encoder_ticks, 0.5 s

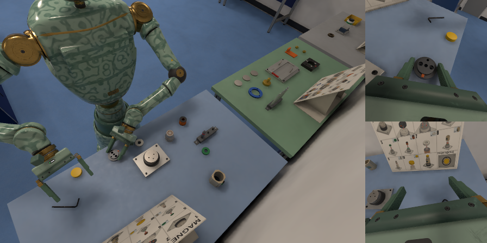R joints 30 72 -37 126 45 -57 -113, 516 -323 169, 81 12 -57, 15 -99 0, 110. L joints 62 13 -99 93 26 -31 -128, 413 -153 18, 32 -77 -55, -93 -37 -2, 57. Torso joints 370. Base. Camera 846 -204 855, -38 42 -82, 63 77 10
2390,2866,1622,3478,2555,1399,766,110,2749,2195,921,3111,2339,1690,595,57,370,0,0,2048

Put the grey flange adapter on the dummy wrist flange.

2390,2866,1622,3477,2555,1400,766,110,2629,2194,1065,3209,2257,1371,800,47,370,0,0,2048
